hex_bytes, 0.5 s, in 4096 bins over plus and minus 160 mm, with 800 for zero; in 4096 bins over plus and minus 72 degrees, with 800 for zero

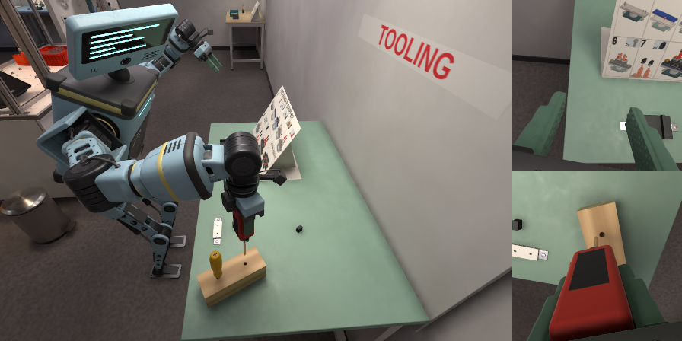R -25 487 358, -1 100 -2, 49 -1 -87, 42. L -185 403 1235, 65 76 -6, -9 0 -100, 58. Base. Camera 1590, 1 66 75, 100 -1 0

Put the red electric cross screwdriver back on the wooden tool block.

7CA885818804804808B5D800800800800800800797800800800
